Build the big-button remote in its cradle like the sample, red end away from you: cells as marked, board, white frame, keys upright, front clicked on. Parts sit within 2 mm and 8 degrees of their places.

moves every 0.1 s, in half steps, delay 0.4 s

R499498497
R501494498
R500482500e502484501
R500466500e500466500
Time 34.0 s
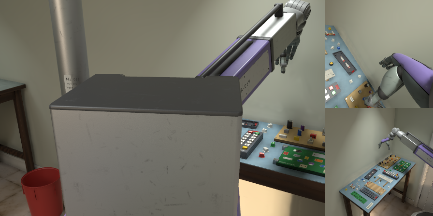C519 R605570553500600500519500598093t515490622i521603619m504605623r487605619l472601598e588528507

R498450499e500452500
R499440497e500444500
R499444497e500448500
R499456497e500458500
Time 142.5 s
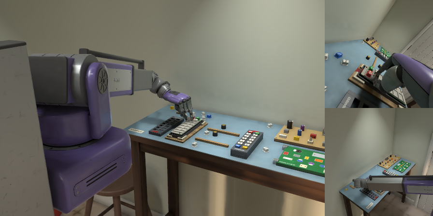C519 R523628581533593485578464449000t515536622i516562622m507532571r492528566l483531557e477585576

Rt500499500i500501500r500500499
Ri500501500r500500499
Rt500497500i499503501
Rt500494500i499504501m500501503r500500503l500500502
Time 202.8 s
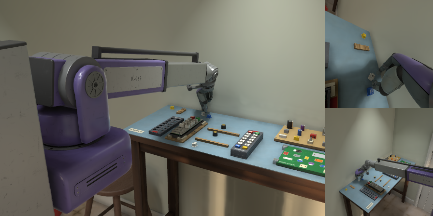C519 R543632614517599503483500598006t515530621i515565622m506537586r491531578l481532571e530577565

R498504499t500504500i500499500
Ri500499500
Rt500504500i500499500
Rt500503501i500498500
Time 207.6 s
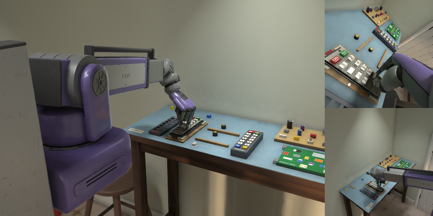C519 R516627558487599503583512445000t516537622i516563622m507532569r492529564l483531557e489569545

Rt500499500i501500500r500500501
Ri501500500r500500501
Rt499499500i500501500r500500499
Rt500499500i500501500r500500499
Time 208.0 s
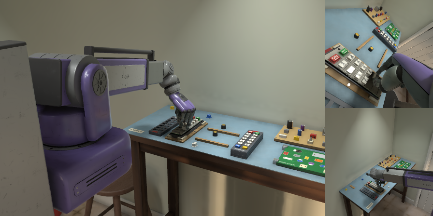C519 R516628557487599501583511445000t516537622i516563622m507532569r492529564l483531557e489570545

Rt500497500i500503500
hold
Rt500496500i500503500m500500503r500500503l500500502
Rt500495500i499502501m500502511l500500508
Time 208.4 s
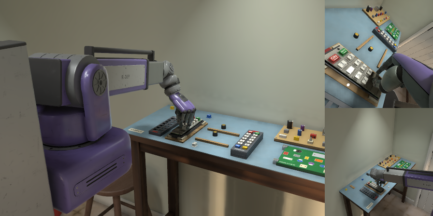C519 R516628557487599501583511445000t516535622i516565622m507532569r492529565l483531557e489570545

Rt500495500m500501508r499501509l500500505
Rm500500507l500501508
Ri499499500m499502508l500501505
Rr500501503l500501503
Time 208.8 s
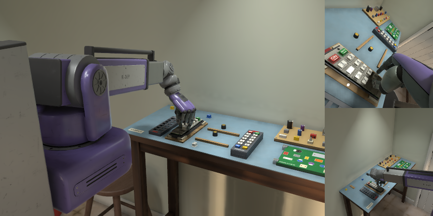C519 R516628557487599501583511445004t516531622i516568623m507532571r492529566l483531558e489570545

Rm499503505r500501503l500501502
Rl500501502
R501494498m500501502l500501504
R501488498r500501501
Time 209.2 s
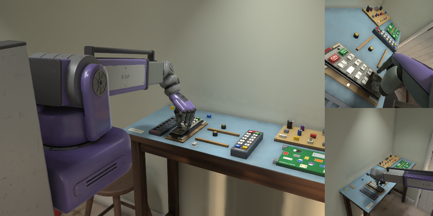C519 R516628557487599501583511445009t515527622i515569623m507534583r492530575l482532566e489570545

R502480497500498500500l500500502
R503476495500492500500
R510478492499476497500l500500501
R514488488500458496500
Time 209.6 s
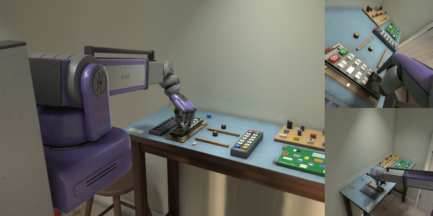C519 R516628557487599501583511445010t515527622i515568623m506536586r492531577l482532568e489570545

R522494483501442494500
R524498479501430494500
R525498478503430495500
R521498480503438495500
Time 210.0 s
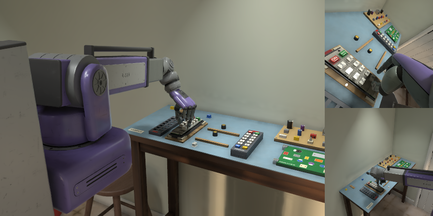C519 R518624556488599500588510454010t515527622i515568623m506536587r492532578l482532570e488567541

R515498486503454495500
R511500490502472497500
R506500494503486499500
hold
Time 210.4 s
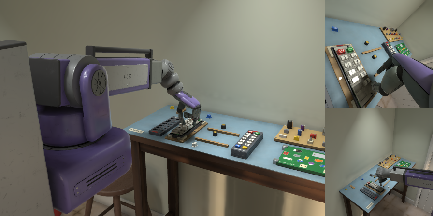C519 R522624553492600496600508497010t515527622i515568623m506536587r492532578l482532570e489567527

hold
hold
B496500500
B484500500
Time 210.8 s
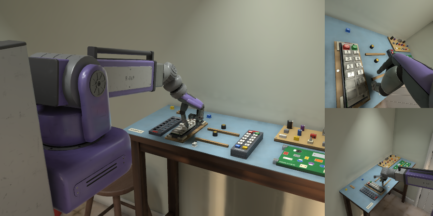C519 R524624551495600496599506516010t515527622i515568623m506536587r492532578l482532570e489567523

B471500499
B467500499
B473500500
hold
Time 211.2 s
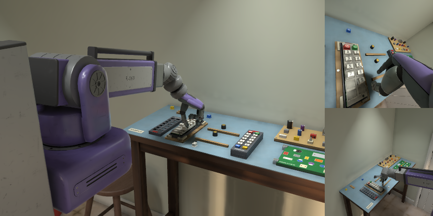C519 R524624551495600496599506516010t515527622i515568623m506536587r492532578l482532570e489567522

hold
hold
hold
hold
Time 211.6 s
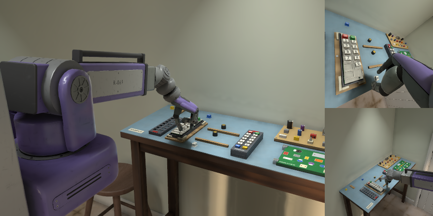C519 R517623540495600497599505515010t515527622i515568623m506536587r492532578l482532570e482567512

hold
hold
R502498497500496500500t499502500i500497500
R506498494501488498500t500505499i501494499m500500499
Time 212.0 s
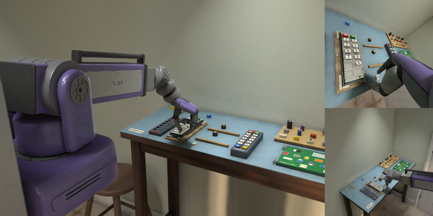C519 R517624540495600496599506515010t515527622i515568623m506536587r492532578l482532570e482567512

R512500488501468498500t499502500i500498500m500501500
R520500482504448498500t500501500
R526500476506432497500t500499500
R530500473506424497500
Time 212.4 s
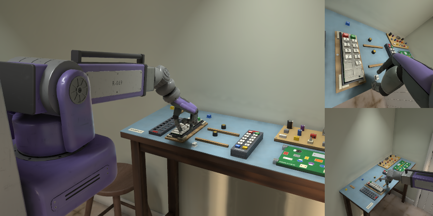C519 R517624540495600496598506517008t515528622i515567623m506536587r492532578l482532570e482567512

R527500474506430497500m500499500
R524504479506442497500
R515522486505464499500
R507538492503482499500
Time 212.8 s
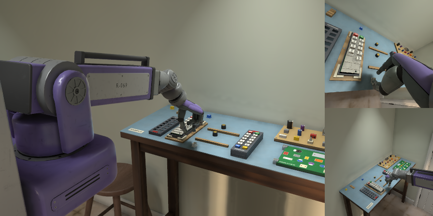C519 R522624536498600497582503557007t515530622i515566623m506537587r492532578l482532570e489567498

R502538497
R501526498
R500514500
hold
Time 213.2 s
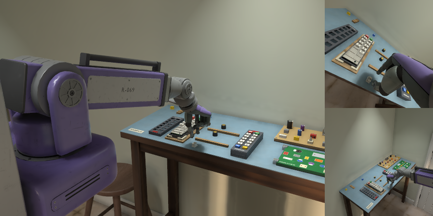C519 R525628534500600500563500577006t515529622i515566623m506536587r492532578l482532570e495571491

hold
R499498497
hold
hold
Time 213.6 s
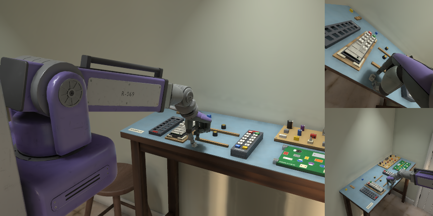C519 R525632534500600500563500578006t515529622i515566623m506536587r492532578l482532570e496574491

hold
hold
hold
R500498500
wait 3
R500502500
R499506502
R499514502
R500520504500502500500
R500518504
R499512502t500501500i500498500
R500504500t500504500i501495499
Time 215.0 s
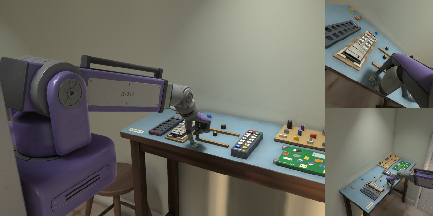C519 R525633534500600500563500578006t515530622i515566623m506536587r492532578l482532570e496575491

R500502500
Rt500504500
Rt500499500i499506501
Rt501504499i500502501m500500499r500499499
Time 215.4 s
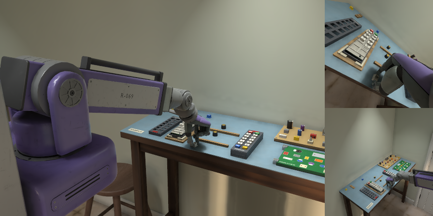C519 R525636535500600500564500577005t515530622i515565623m506536587r492532578l482532570e495578492

Rt501508497i501495499m500499496r500499496l501499497
Rt501512496i501489498m500498496l501499496
Rt501510497i501490498m500498496r500499496l502499496
Rm500498496r500499496l502499496
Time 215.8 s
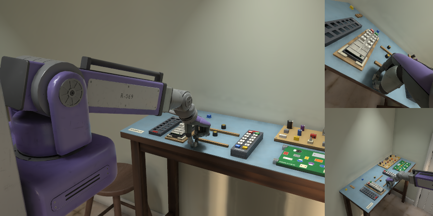C519 R525636535500600500564500577003t515532622i516565623m506536587r492532578l482532570e495578492

R501496498t501511497i502489498m501498496r500499496l501499496
R501488498m501499496r500499496l501499496
R500474500500496500500t501512496m500499496r500499496l501499496
R498454503497490501500i501491498m500499496r500499496
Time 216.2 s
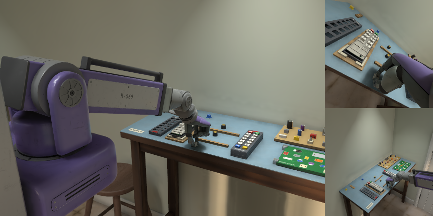C519 R525636535500600500564500577000t515536621i516562622m506534582r492530575l483531566e495578492

R493446512495476501500m500499496r500499496l500500498
R487448525489458503500m500499496r500499496
R483462536485440502500
R479480543481426500500m500500497r500500496l500501499
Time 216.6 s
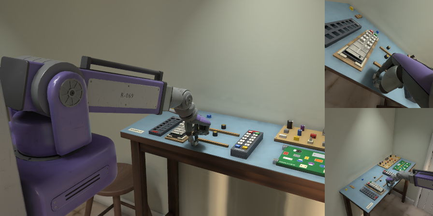C519 R525634535500600500563500578000t515536622i516562622m507533578r492529571l484530561e496576492

R474492547480420498500
R473498549480418495500
R472500546481418493500m500501498r500500497l500501499
R474500545482418492500
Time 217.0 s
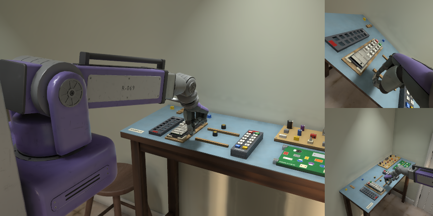C519 R522624540501600491536508593000t515536622i516562622m507531573r492528567l483530559e501566499

R474500545483418490500
R474500545485418486500
R473500542488422486500
R476500537490428485500
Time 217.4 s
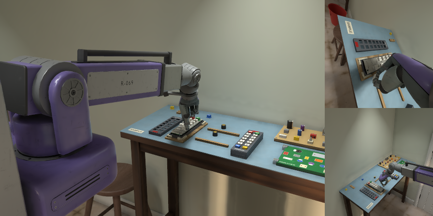C519 R518624548511598482489520597000t515536622i516562622m507532571r492528565l483531557e505565511

R481500528494442487500
R487498518496460491500t502513495r499501499l501500501
R493500508499478497500
R499502502500492500500
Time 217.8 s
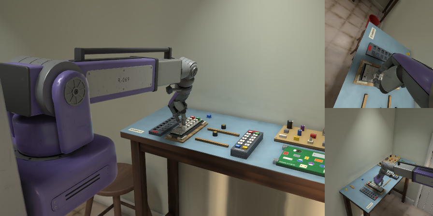C519 R513624558532593484439534572000t515536622i516562622m507533570r492528564l483531556e503564529

R501504498
hold
hold
hold
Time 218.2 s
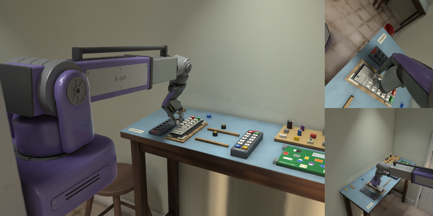C519 R511624562540591490425539554000t515536621i516562622m507533570r492529564l483531556e501564533

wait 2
R499500497502500501500
R499504497503500502500
R500510496506500506500
R502514497508502507500
R502512497508502507500
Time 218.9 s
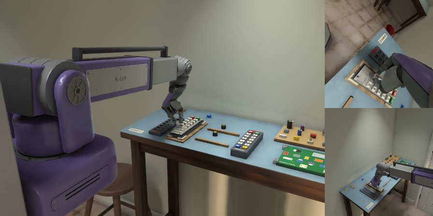C519 R511625562540591490425539554000t515536621i516562622m507533570r492529564l483531556e502564533

R499506497
R496502495
Rt502510497i501493499r500500499
R498498496t501503499i500498500
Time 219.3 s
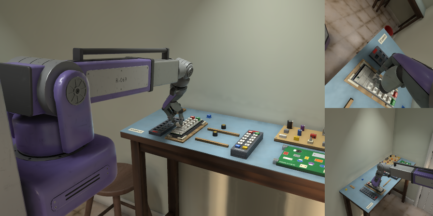C519 R511627562537593494424534556000t515536621i516562622m507533570r492529564l483531556e503567531

Rt500499500i500501500r499500500l499500500
Rr499500500l499500500
Rt500499500i500501500r500500499l501500500
Rr501500500l501500500
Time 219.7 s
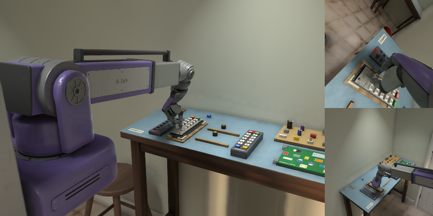C519 R510628562536593495424532556000t515536621i516562622m507533570r492529564l483531556e503568530

Rt500497499i500503500
Rt500495500i499504501m500500504r500500503l500500502
Rm500500507l500500508
Ri499501500m500502511r499501509l500500510
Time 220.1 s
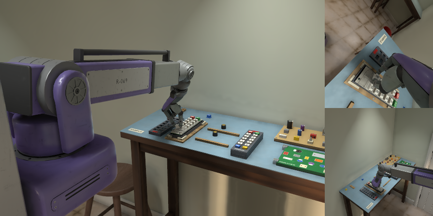C519 R510628562536593495424532556000t515534622i516564622m507533570r492529564l482531556e503567530

Rm500502506r499501506l500501510
Rt500498500m500501504r499501504
Rm500501503r500501503
Rt499498501m499502507r500501503
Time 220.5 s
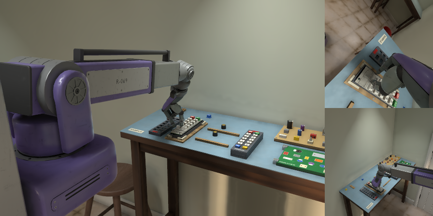C519 R510628562536593495424532556005t515530622i515567623m507533575r492529567l482531560e503567530

Rr500501503l500501502
Rt499498501l500501502
hold
Rr500500501
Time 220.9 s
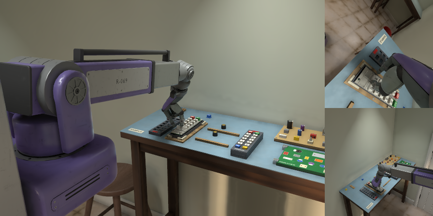C519 R510628562536593495424532556007t515529621i515567623m507534581r491530574l482532567e503567530

Rl501500501
Rt500497500
hold
Rl500500501
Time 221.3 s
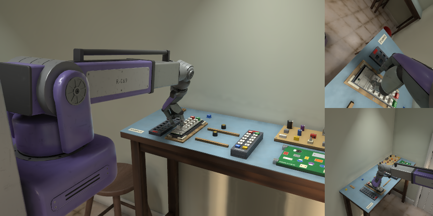C519 R510628562536593495424532556008t515529622i515567623m506536587r491531578l482533569e503567530

hold
hold
Rt501498501
hold
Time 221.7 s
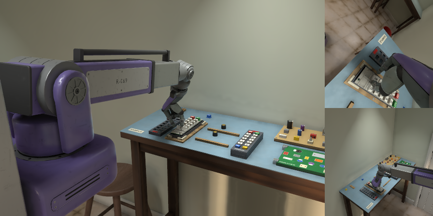C519 R510628562536593495424532556008t515528622i515567623m506536587r492531578l482532570e503567530

hold
Rt500500501
Rt500501500
hold
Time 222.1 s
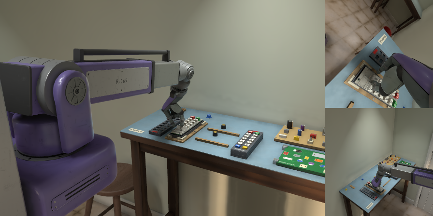C519 R510628562536593495424533556009t515527622i515567623m506536587r492531578l482532570e503567530

Rt500501499
hold
hold
hold
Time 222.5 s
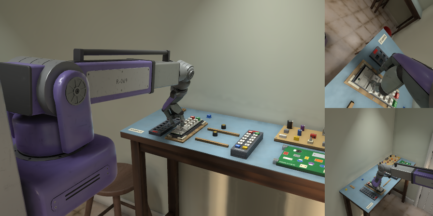C519 R510628561536593495424532556009t515527623i515567623m506536587r492531578l482532570e503567530

hold
hold
hold
hold
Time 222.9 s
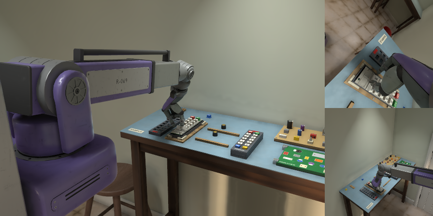C519 R510628562536593495424532556008t516528622i515567623m506536587r492531578l482532570e503567530

hold
hold
hold
hold
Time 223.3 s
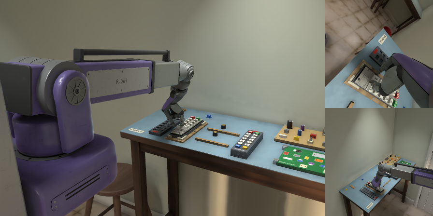C519 R510628562536593495424532556008t516528622i515567623m506536587r492531578l482532570e503567530

hold
R499490497t500497500i500503500
R501484498502500501500
R502476497503500506500
R508476495505500515500
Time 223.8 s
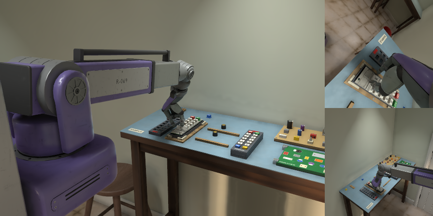C519 R510628562536593495424532556008t516528622i515567623m506536587r492531578l482532570e503567530

R515482490512500530500
R527490486519498546500
R534496483524496561500
R536500482526496566500
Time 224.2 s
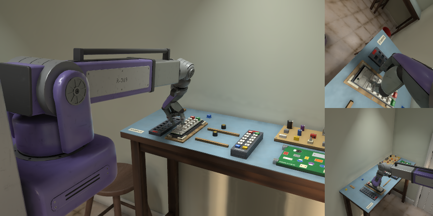C519 R510625561533594496423530556013t515525622i515570623m506536587r492531578l482532570e505565529

R535500484525494564500
R529500487521494552500
R518500490514494536500
R509500493507498520500
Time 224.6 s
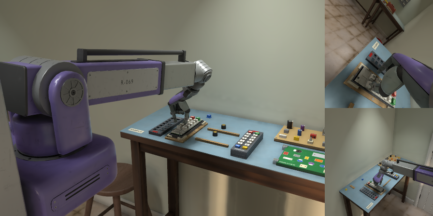C519 R513624560508599507418503557013t515525622i515570623m506536587r492531578l482532570e519568524

hold
hold
hold
hold
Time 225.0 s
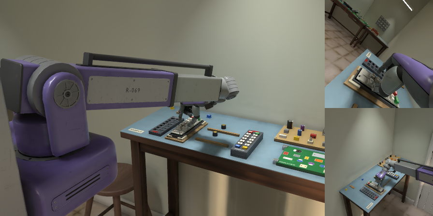C519 R517624558470593520422464551013t515525622i515570623m506536587r492531578l482532570e539581519

hold
R499502497
R499506497
R499512497
R498514496
R498512496
